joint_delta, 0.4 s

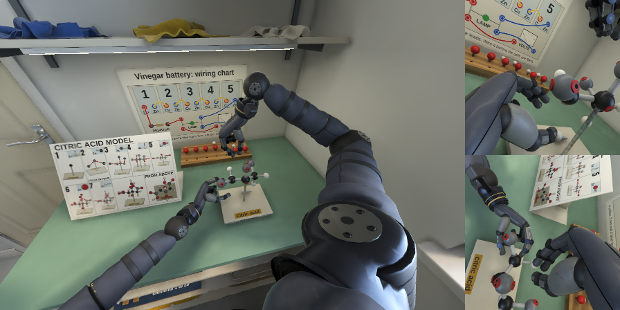R joints 62 76 -38 111 98 -94 -7, 429 -356 253, -21 -14 -97, 72 65 -25, 6, tips 15 37 124, 23 57 125, 7 58 125, -10 41 66, -21 39 60. L joints 51 0 -88 75 -107 -6 -135, 435 -308 89, -32 -91 -27, -87 40 -30, 37, tips 15 -21 124, 24 -73 125, 6 -73 126, -10 -40 66, -22 -39 60. Torso joints 710. Base. Head -42 38. Camera 114 -58 583, 58 -52 -62, -67 -74 0

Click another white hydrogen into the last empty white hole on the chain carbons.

R503341488228458538499525t500488500i500512500m500512500r500500500l500501500 L499499500500500500499501t500499500i500500500m500500500r500500500l500500500 B500500500 E500500
